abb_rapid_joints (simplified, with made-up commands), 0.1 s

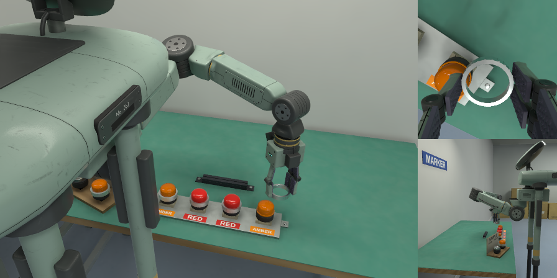R joints 8 112 90 114 71 81 -155, 403 -409 97, 1 -1 -100, 57 -82 1, 53. Torso joints 605. Base. Camera -377 -400 716, 83 20 -52, 24 -97 1
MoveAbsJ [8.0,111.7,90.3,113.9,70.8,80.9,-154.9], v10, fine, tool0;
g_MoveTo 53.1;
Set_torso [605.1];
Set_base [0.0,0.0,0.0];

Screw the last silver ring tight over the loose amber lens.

MoveAbsJ [6.5,112.9,89.3,120.6,69.7,78.8,-162.8], v300, fine, tool0;
g_MoveTo 45.6;
Set_base [-0.2,0.1,0.0];
